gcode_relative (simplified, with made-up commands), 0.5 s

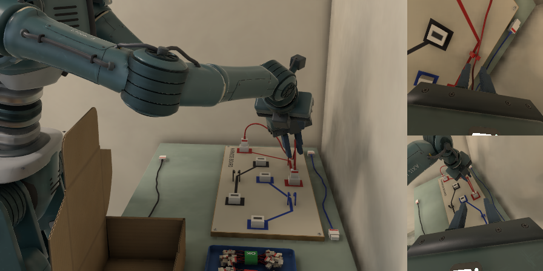R 568 86 1002, 22 76 -61, 96 -29 0, 39. L 603 339 843, 21 18 -96, 93 28 26, 22. Base. Camera 472 -1040 1335, -8 95 -31, 100 9 0

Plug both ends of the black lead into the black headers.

T2 G91 G1 X-6.4 Y-4.9 Z67.9
